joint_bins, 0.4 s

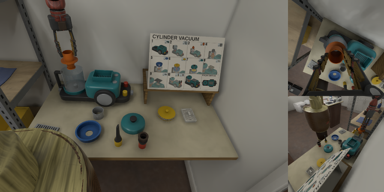R joints 1 36 26 66 1 52 158, 733 -5 290, -1 1 -100, 36 -93 -1, 52. Torso joints 372. Camera -117 -231 703, 73 -18 -65, -18 -98 8

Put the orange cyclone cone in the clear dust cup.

128 135 131 126 128 120 128 83 128
